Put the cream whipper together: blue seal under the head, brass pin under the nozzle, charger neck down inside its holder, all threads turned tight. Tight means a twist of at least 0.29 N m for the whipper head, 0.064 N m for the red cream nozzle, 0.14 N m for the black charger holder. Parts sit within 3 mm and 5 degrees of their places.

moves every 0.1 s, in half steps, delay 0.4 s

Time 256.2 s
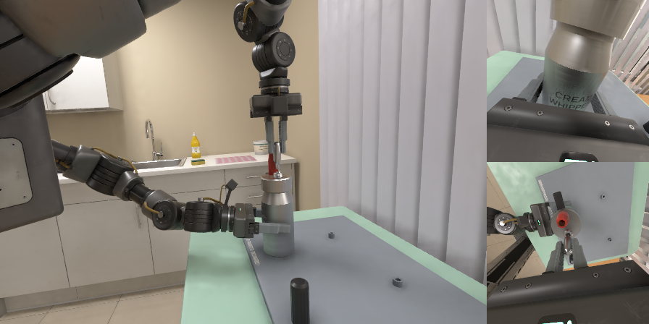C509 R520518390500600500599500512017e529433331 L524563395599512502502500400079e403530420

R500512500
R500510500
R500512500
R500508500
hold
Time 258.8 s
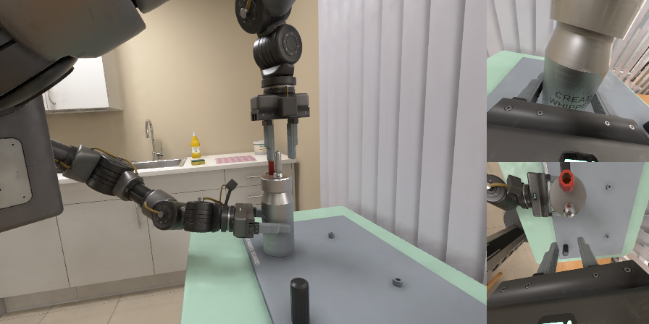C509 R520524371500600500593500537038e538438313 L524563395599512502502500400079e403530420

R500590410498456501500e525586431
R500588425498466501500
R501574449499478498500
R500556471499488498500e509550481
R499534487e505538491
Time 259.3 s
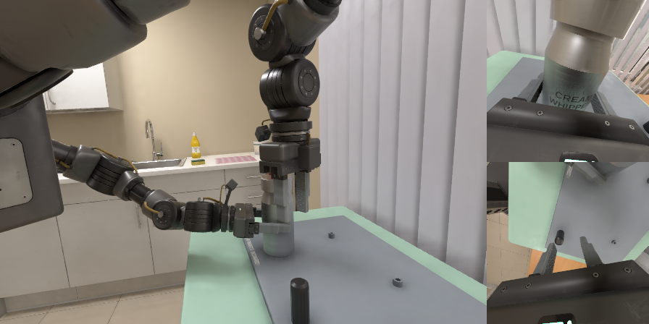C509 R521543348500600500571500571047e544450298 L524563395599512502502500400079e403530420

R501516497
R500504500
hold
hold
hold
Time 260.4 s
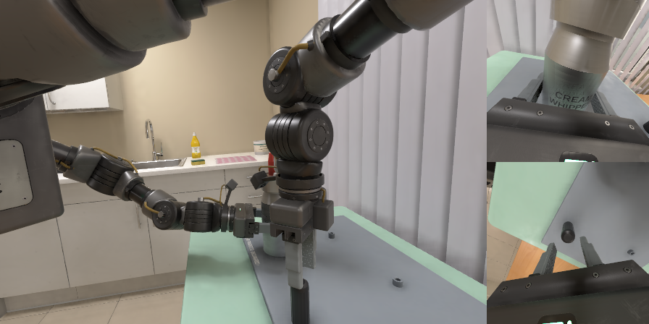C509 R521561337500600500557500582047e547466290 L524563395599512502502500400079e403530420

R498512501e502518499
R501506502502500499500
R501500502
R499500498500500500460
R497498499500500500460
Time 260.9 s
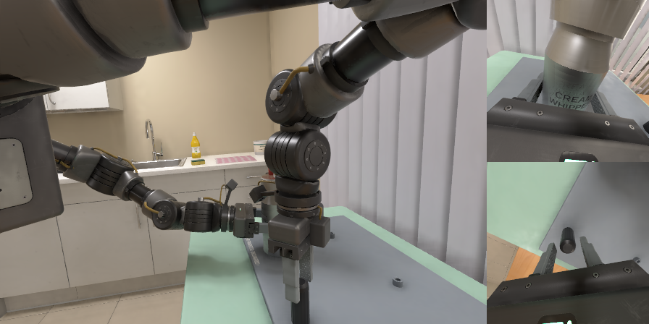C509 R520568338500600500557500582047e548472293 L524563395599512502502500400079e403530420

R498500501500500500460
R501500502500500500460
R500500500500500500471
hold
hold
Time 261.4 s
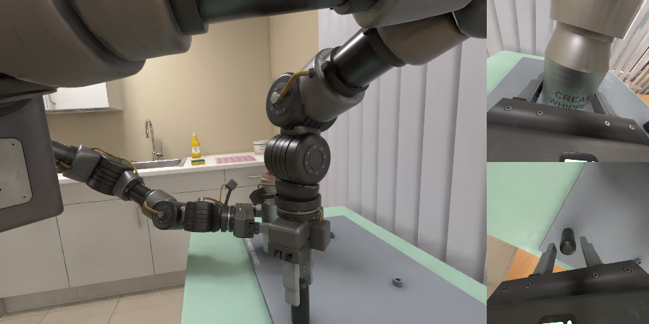C509 R520568338500600500557500582043e548472292 L524563395599512502502500400079e403530420

hold
R501478502
R500452504500496500500
R500418515500490500500
R499398527500482500500
R500384547500474500500e488424526
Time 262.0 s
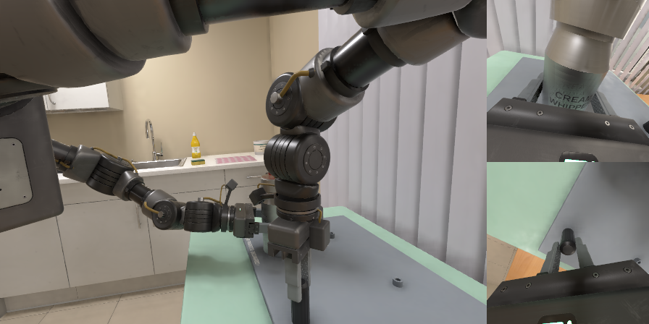C509 R520568338500600500557500582029e548472292 L524563395599512502502500400079e403530420

R499382560498468501500e482404542
R501384574497464499500e476398557
R500388581498462501500e466394560
R502392585500460500500e461404562
R503394587500460500500e457410560
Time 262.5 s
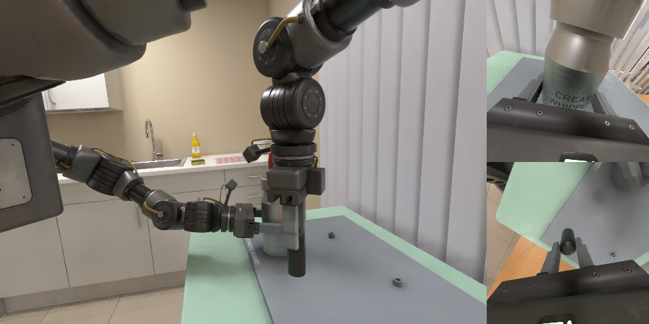C509 R520547344500600501546499589029e547462292 L524563395599512502502500400079e403530420

R501396588500460500500e449410561
R501396588500462500500e443414562
R499396589500464500500e436418563
R499402589500468500500e428424564
R501426588502472499500e434442571
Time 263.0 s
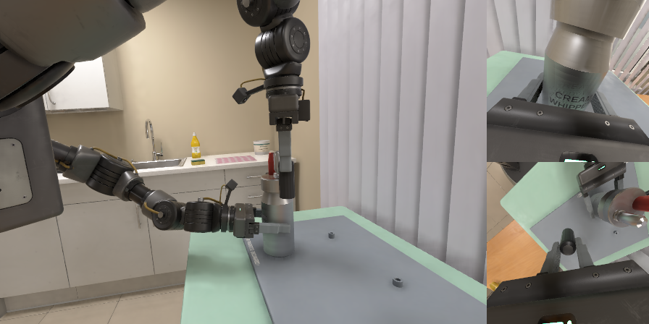C509 R520518366499600500511500599029e536434309 L524563395599512502502500400079e403530419

R503458582502480499500
R502498556502488499500
R501522526
R502524504500498500500
R501510497
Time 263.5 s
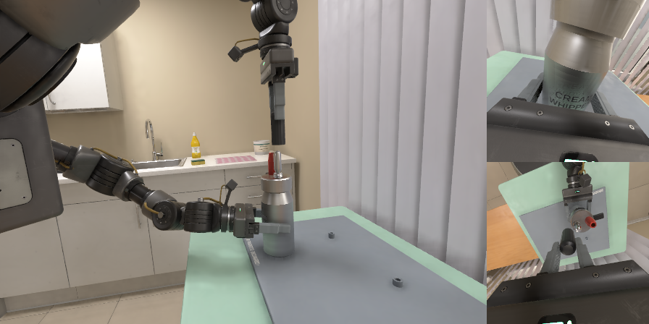C509 R520498385500600500487500599029e523419321 L524563395599512502502500400079e403530419

hold
hold
hold
R497510499
R497522497
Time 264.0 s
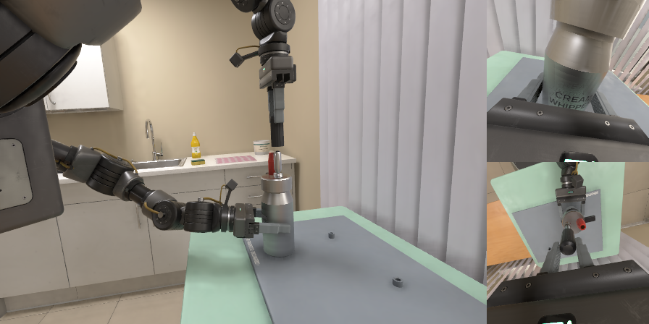C509 R520501390500600500484500599029e521420328 L524563395599512502502500400079e403530420

R497534497
R499540498
R498546501
R500548500
R498542501
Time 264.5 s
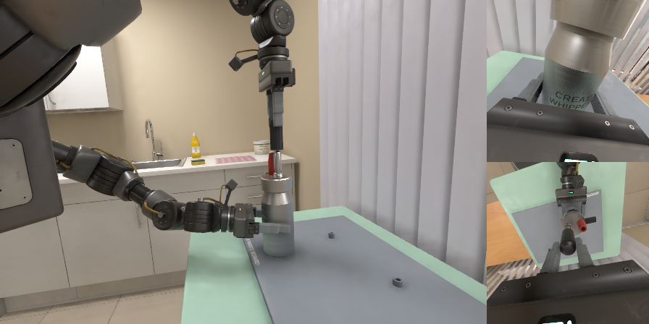C509 R519503390500600500484500599029e522421328 L524563395599512502502500400079e403530420

R500534500502500499500
R498518501
hold
hold
hold
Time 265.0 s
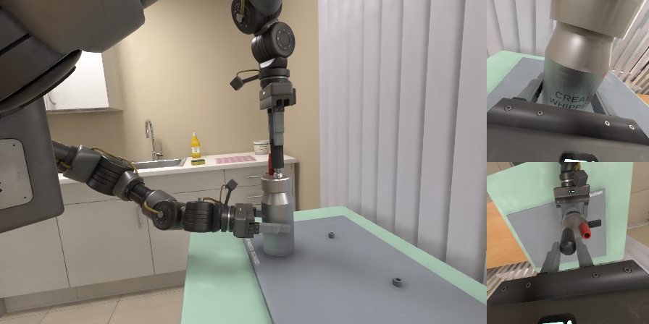C509 R519515390500600500484500599029e526427330 L524563395599512502502500400079e403530420

hold
R500500500
R502504499
R502508499497500499500
R502510499
R500508500
R500508500
R499508498
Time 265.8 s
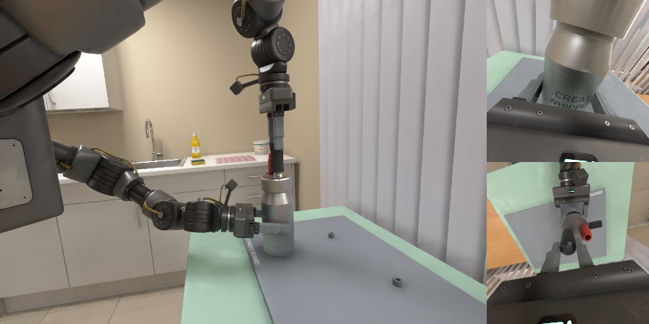C509 R519516390500600500484500599029e527428330 L524563395599512502502500400079e403530420

hold
hold
R500504500500500500500
hold
hold
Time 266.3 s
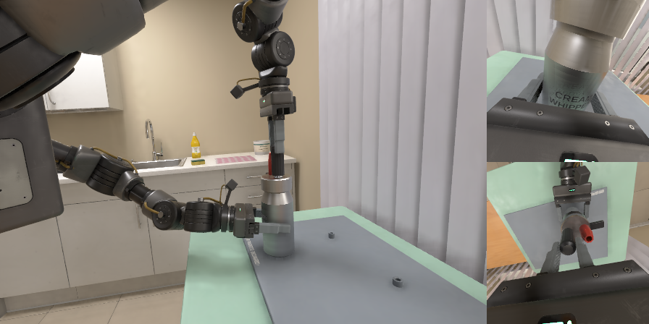C509 R520518390500600499484501599029e527429331 L524563395599512502502500400079e403530420

R500504500500514500500
R500502500500538500500
R500502500500566500500
R500502500500592500500
R500502500502606499500
R500502500502614499500
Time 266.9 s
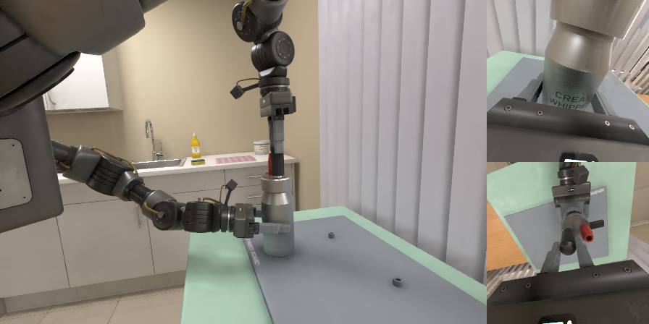C509 R519518390501600500489501599029e527429331 L524563395599512502502500400079e403530420

R498502501502614499500
R500502500500614500500
R500500500500614500500
R500502500502612499500
R498502501501614497500
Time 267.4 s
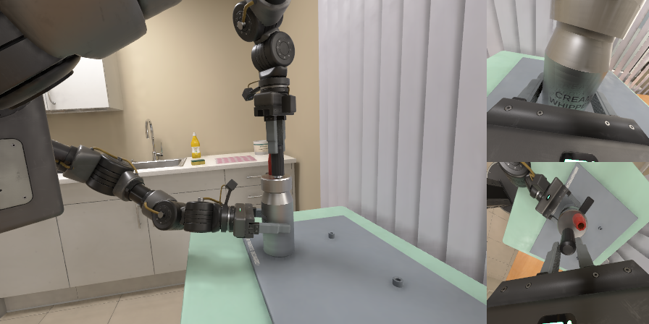C509 R520518390500600500563500578029e529433331 L524563395599512502502500400079e403530420

R498500501499612498500
R500500500500614500500
R500502500500614500500
R500502500500614500500
R498500501499614498500
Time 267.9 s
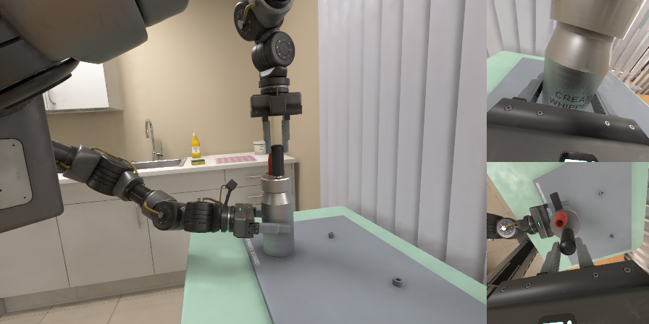C509 R519518390500600500600500495029e532437331 L524563395599512502502500400079e403530420

R498500501499612498500
R498502501500612500500
R500502500500614500500
R500502500500614500500
R500502500500612500500
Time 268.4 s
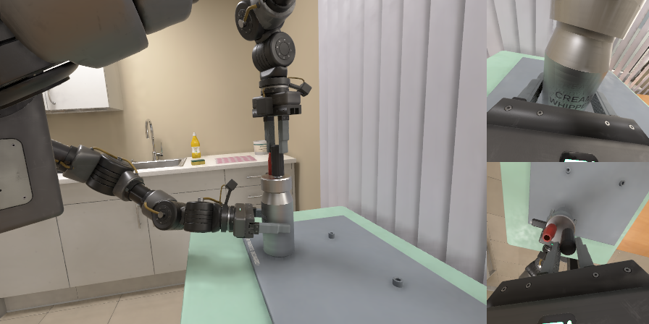C509 R520518390500600500555500416029e533441332 L524563395599512502502499400079e403530420

R498502501499612498500
R498502501499612498500
R498502501500612500500
R500502500500612500500
R500502500500600500500
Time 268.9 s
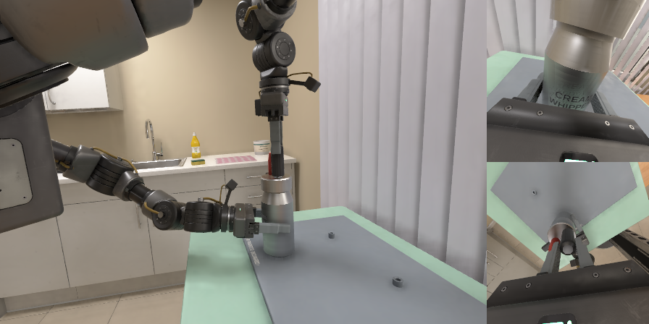C509 R520518390500600500455500411029e534443332 L524563395599512502502500400079e403530420

R500500500500574500500
R498500501500550500500
R500502500500540500500
R498502501500536500500
R500502500500538500500
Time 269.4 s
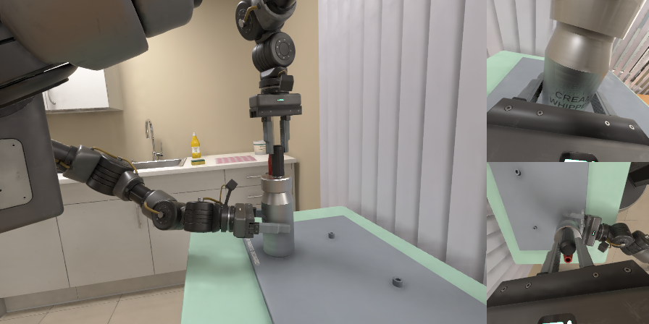C509 R520518390500600500405500469029e534443332 L524563395599512502502500400079e403530420

R500502500500542500500
R500502500500568500500
R498502501499590498500
R500502500499594498500
R500502500500576500500
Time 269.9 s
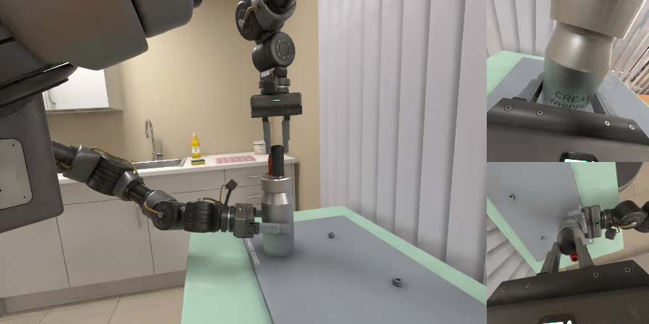C509 R520518390500600500400500502029e534443332 L524563395599512502502500400079e403530420

R500502500500546500500
hold
hold
hold
R500502500500500500510
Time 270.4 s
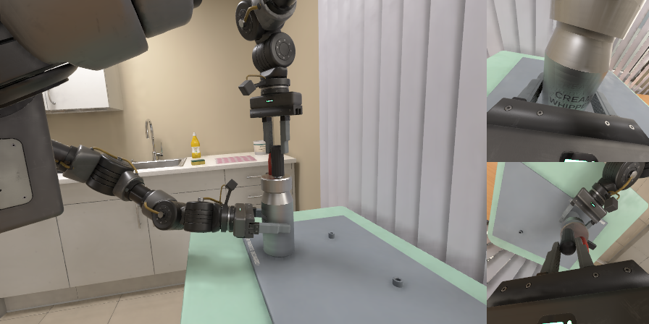C509 R520518390500600500422500562029e534443332 L524563395599512502502500400079e403530420

R500502500499500498507e497494499
Re497492499
hold
R498500501500484500500e497488497
R500500500500456500500e487466495
R500500500500422500500e472442493
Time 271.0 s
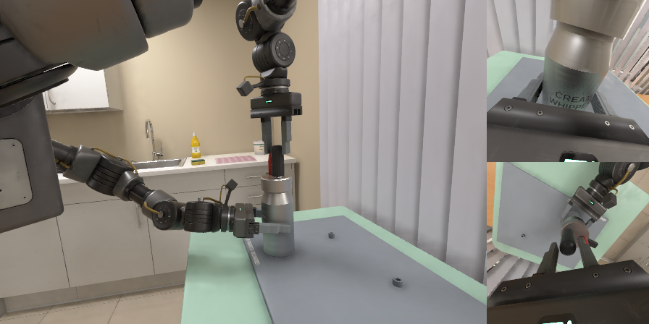C509 R520519390500600499424501565036e534442332 L524563395599512502502500400079e403530420

R500498500500394500500e472444493
R500498500500378500500
R500500500500370500500
R500502500500368500500
R500500500500368500500
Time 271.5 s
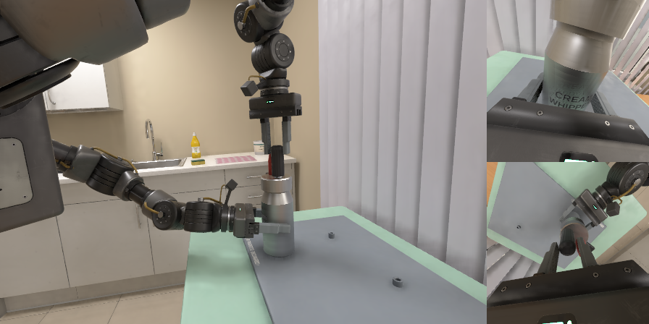C509 R519519390501600500410501543036e531437332 L524563395599512502502500400079e403530420

R500498500500370500500
R500498500498370501500e489484501
R500500500498370501500e496496502
R501500502499370498500
R500500500500370500500
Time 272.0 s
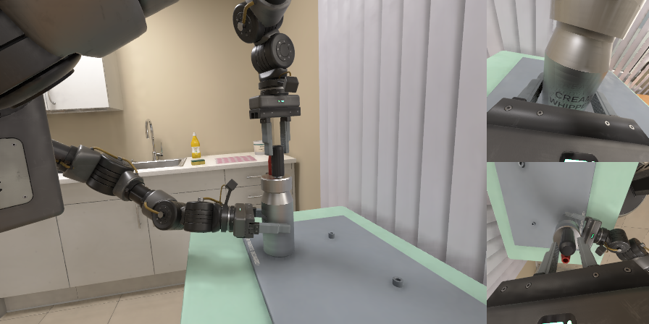C509 R520519390501600500418501443036e529431331 L524563395599512502502500400079e403530420

R500498500500368500500e502502499
R498498501500370500500
R500500500500370500500
R500500500499368498500
R500500500500368500500e502502499
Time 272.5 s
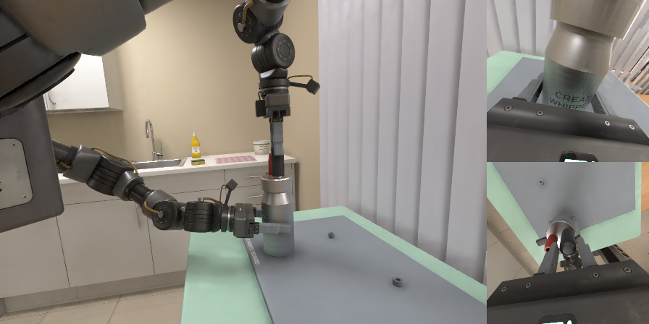C509 R520519390500600500512500401036e528430331 L524563395599512502502500400079e403530420

R498500501500368500500
R500502500500370500500
R500500500500370500500e503504501
R498498501500368500500
R500500500500370500500
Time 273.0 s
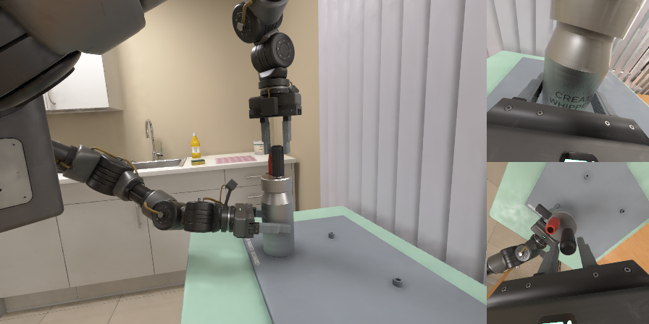C509 R519518390501600500594499466036e527429331 L524563395599512502502500400079e403530419

R500500500499368498500e500502500
R500500500499368498500
R500500500497368499500
R500498500498384501500
R498500501498410501500
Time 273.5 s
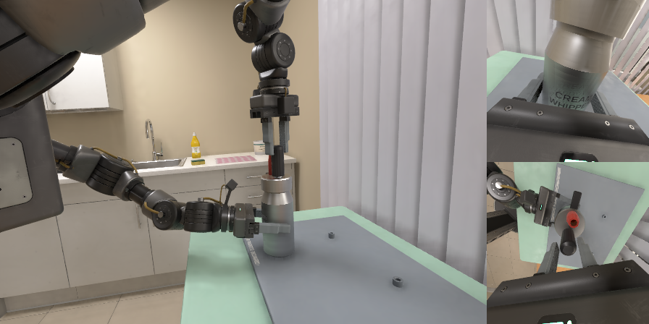C509 R520518390500600501574499567036e528429331 L524563395599512502502500400079e403530420

R500500500500442500464
R500500500
hold
R500500500500500500500
R500500500500514500500
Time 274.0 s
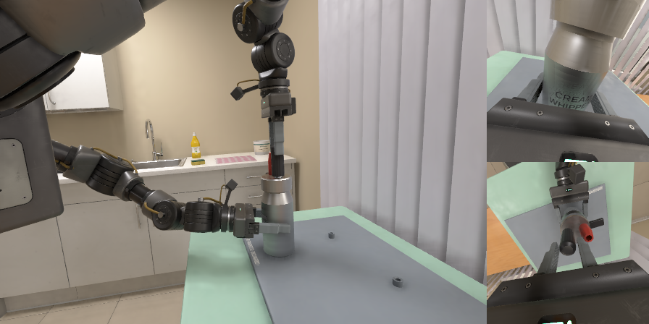C509 R519518390500600500485500599036e527429331 L524563395599512502502500400079e403530420

R500500500500538500500
R500500500500570500500
R500500500500596500500
R500500500502614499500
R500500500502620499500
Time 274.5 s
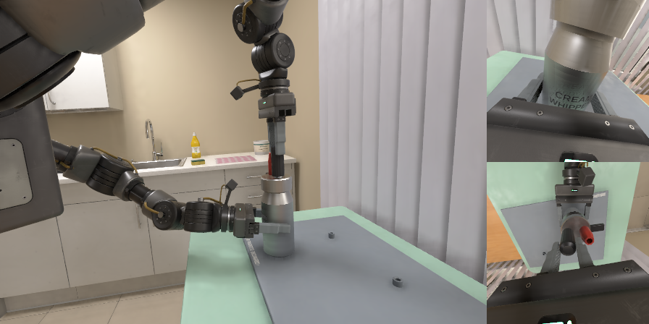C509 R520519390501600500479500598029e526428331 L524563395599512502502500400079e403530420

R500500500502624499500e510512498
R500500500502622499500
R500500500502622499500
R500500500502624499500e507512497
R500500500502622499500e498496496
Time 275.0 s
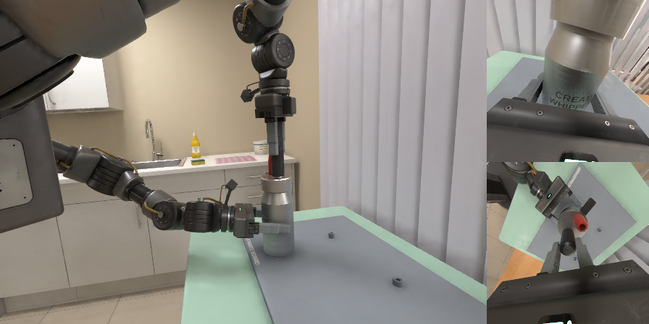C509 R520519390501600500559500581029e529432331 L524563395599512502502500400079e403530420

R500500500502624499500
R498500501502622499500
R500500500502622499500e499496498
R500500500500622500500
R497500499500624500500e498496501
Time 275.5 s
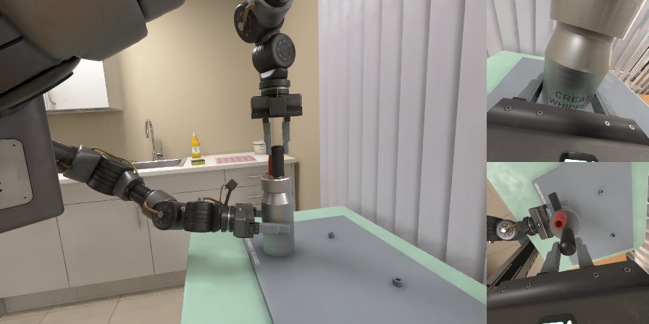C509 R520519390500600500600500491029e530434331 L524563395599512502502500400079e403530420

R498500501500622500500
R500500500500622500500e497494499
R500500500500624500500
R497500499502624499500e499500498
R498500501502624499500e497496499
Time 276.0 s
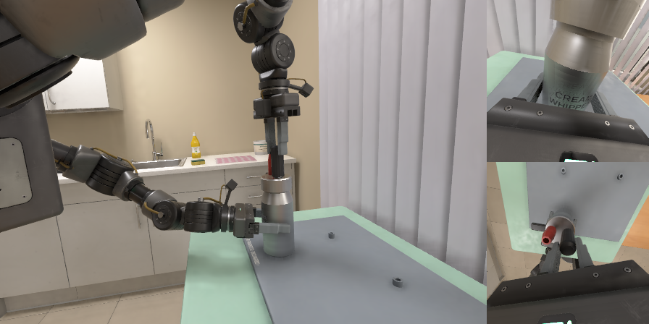C509 R520519390501600500545500411029e530434331 L524563395599512502502500400079e403530419

R500500500502622499500e495492498
R500500500502622499500
R500500500502622499500e505508497
R500500500502622499500e499496498
R500500500502622499500
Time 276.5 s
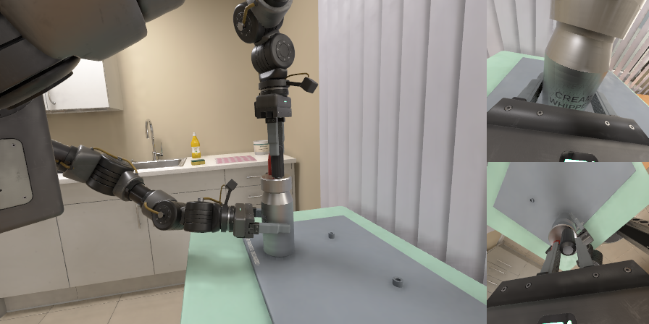C509 R520519390501600500447500415029e530434331 L524563395599512502502500400079e403530420

R498498501502624499500e502502499
R500498500502624499500
R501500502502612499500e504506500
R500498500500594500500e497494499
R498498501500564500500
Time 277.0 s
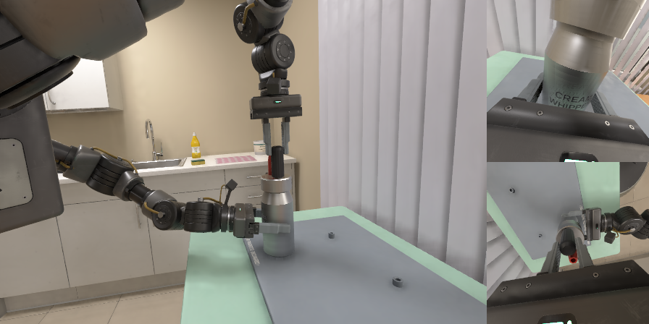C509 R519519390500600500400500500029e530434331 L524563395599512502502500400079e403530420

R498498501500532500500
R500498500
hold
hold
hold
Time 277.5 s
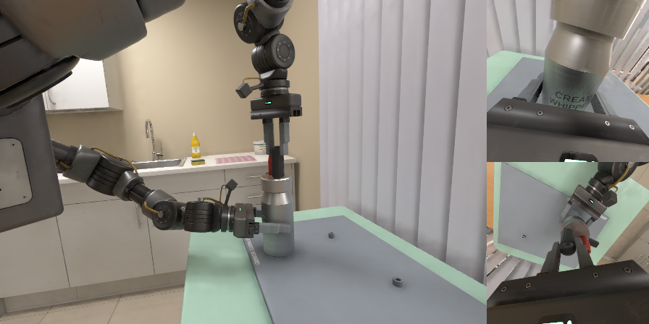C509 R520519390501600500428500570029e531435331 L524563395599512502502500400079e403530420

hold
hold
R498496501
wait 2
R497496499500500500510
R499496498500500500507
hold
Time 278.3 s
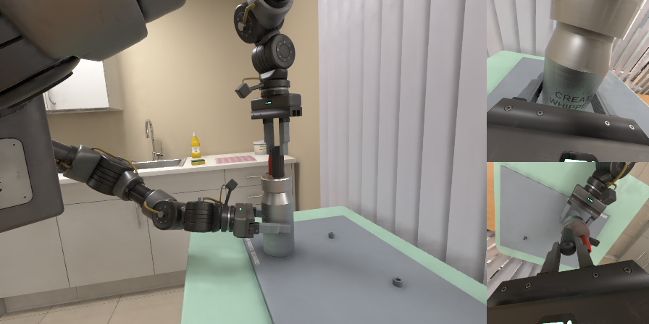C509 R520519390500600500429500571029e531435331 L524563395599512502502499400079e403530420

hold
R498500501
hold
R500502500500484500500e496492500
R500500500500456500500
R500500500500422500500
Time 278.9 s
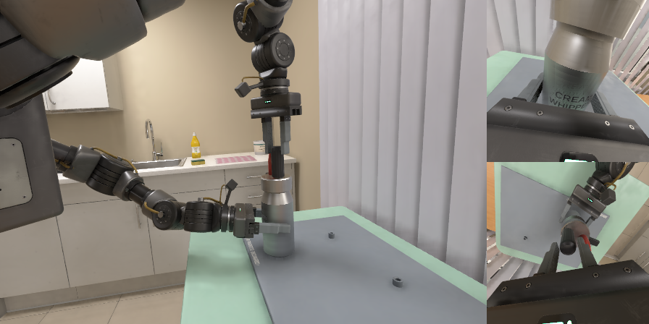C509 R519518390500600500429500571036e530434331 L524563395599512502502500400079e403530420

R500500500500396500500
R500500500500378500500e490484498
R500500500500370500500
R500498500500370500500
R500500500500370500500e498498501
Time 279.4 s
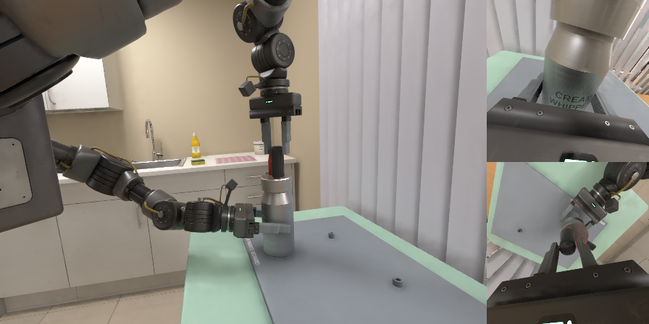C509 R519519390500600500413500550036e530433331 L524563395599512502502500400079e403530419

R500500500499370498500
R500500500499368498500
R500498500500368500500e501500502
R498498501500368500500
R500500500500370500500
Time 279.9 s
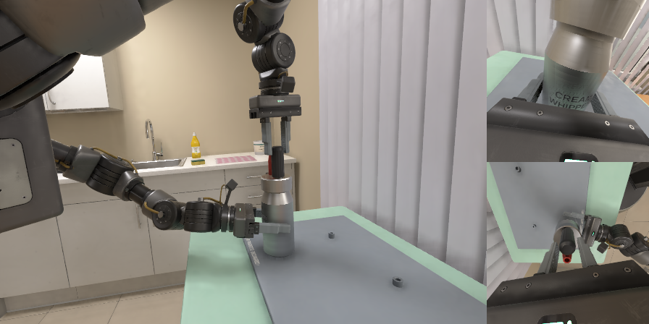C509 R519518390500600500413500450036e528430331 L524563395599512502502500400079e403530420

R500500500499370498500e501504502
R500500500500368500500
R500500500500370500500
R500500500500370500500e500500500
R498500501500368500500
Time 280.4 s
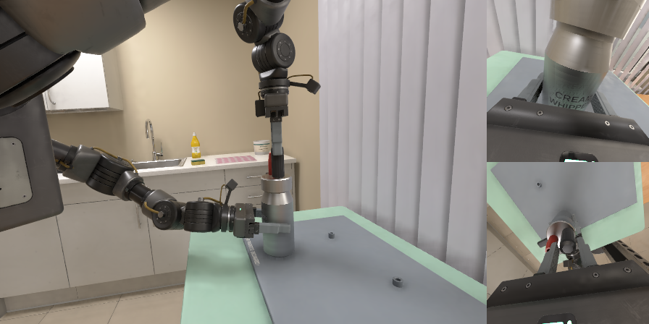C509 R520519390500600500515500401036e528430331 L524563395599512502502500400079e403530420

R498500501500370500500
R500500500500370500500e502502499
R500498500500370500500
R500500500500370500500
R500500500500384500500e500502500
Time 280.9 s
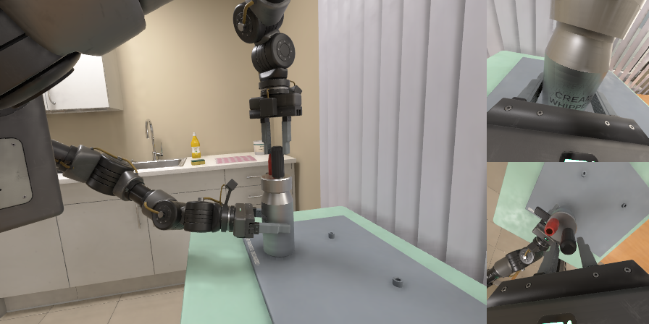C509 R519519390500600500590500457036e528430331 L524563395599512502502500400079e403530420

R497500499500408500500
R500500500500442500464
hold
R500500500500492500500
hold
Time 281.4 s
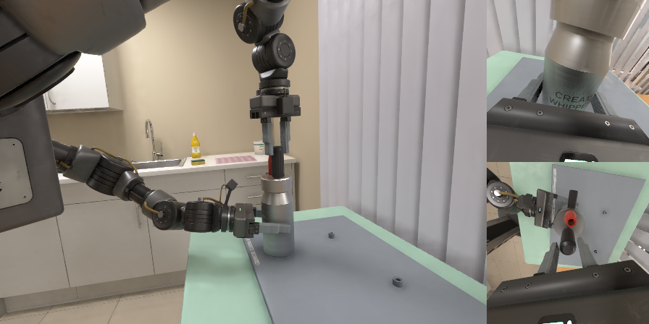C509 R519519390500600500582500558036e528430331 L524563395599512502502500400079e403530420

R500500500500514500500
R500500500500538500500
R500500500500570500500
R500500500500596500500
R498500501500612500500
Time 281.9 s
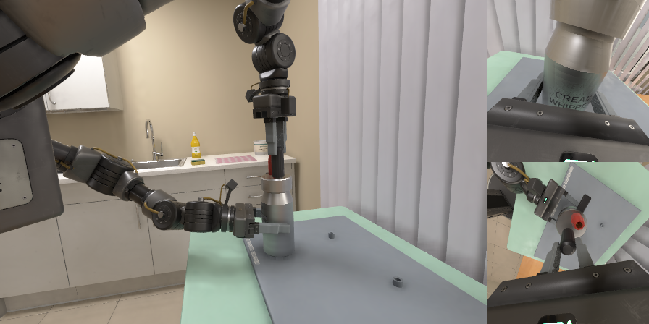C509 R520519390500600500564500577029e528430331 L524563395599512502502500400079e403530420

R497500499500620500500
R497500499500620500500
R500500500500620500500e500498500
R500500500500622500500e496492500
R498500501500620500500
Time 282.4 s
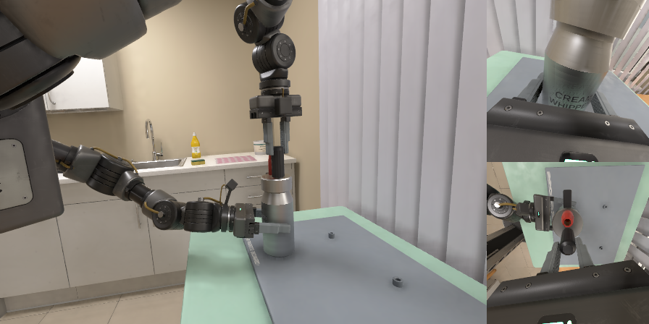C509 R520519390500600500596500528029e529433331 L524563395599512502502500400079e403530420

R498500501500620500500e500502500
R500500500500622500500e497494499
R499500498500622500500
R497500499500622500500
R500500500500620500500e498498501
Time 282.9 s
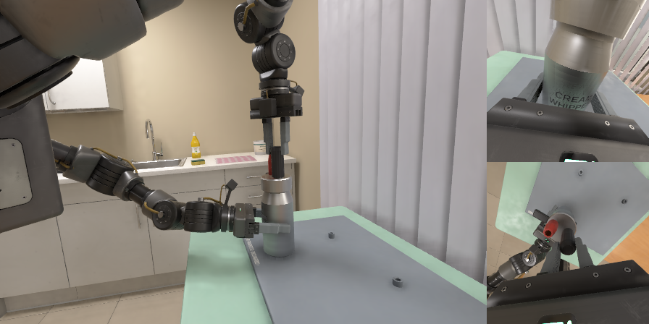C509 R520519390500600500568500427029e530434331 L524563395599512502502500400079e403530420

R500500500500620500500e496492500
R498500501500622500500
R498500501500620500500e504508500
R500500500500620500500e497496499
R500500500500620500500
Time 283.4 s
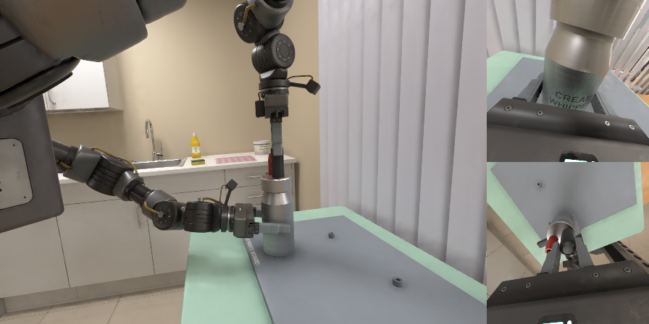C509 R520519390500600500484500401029e531435331 L524563395599512502502500400079e403530420

R498498501500614500500e502502499
R500500500500600500500
R500500500500582500500e497490497
R500498500500564500500
R498498501500548500500
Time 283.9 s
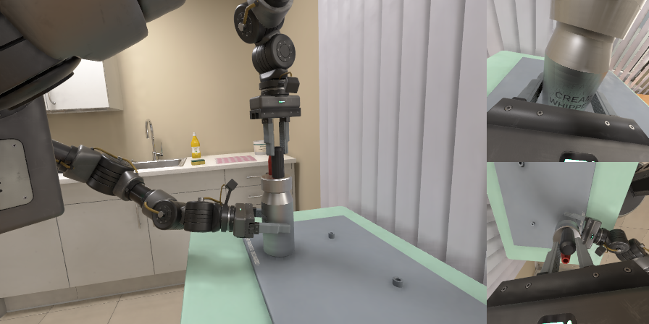C509 R520519390500600500408500461029e530434331 L524563395599512502502500400079e403530420

R500498500500534500500e499498498
R500498500500524500500
R499498498500518500500
hold
R500498500500506500500
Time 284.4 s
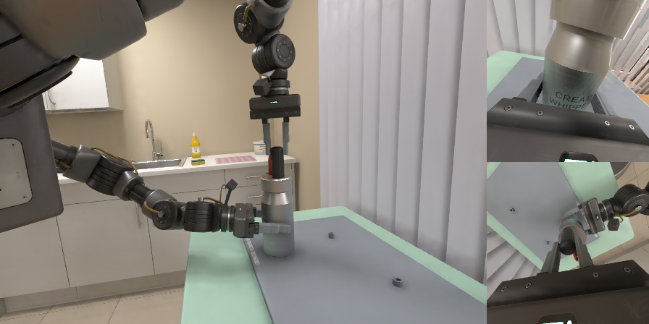C509 R520519390500600500403500524029e530434331 L524563395599512502502499400079e403530420

hold
hold
R498498501500502500510 L500500500500498500531
R498498501500502500507
hold
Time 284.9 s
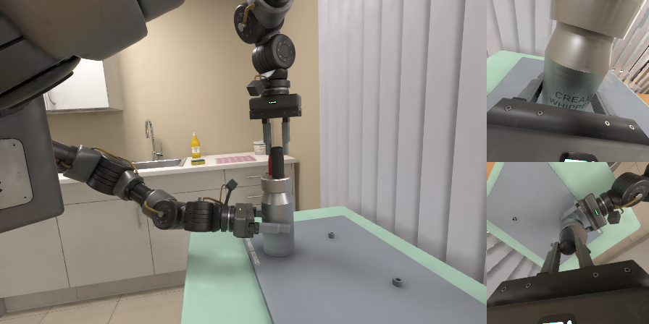C509 R520519390500600500407500536029e530434331 L524563395599512502502500400079e403530420

hold
hold
hold
L498500501
R500488500 L485498500
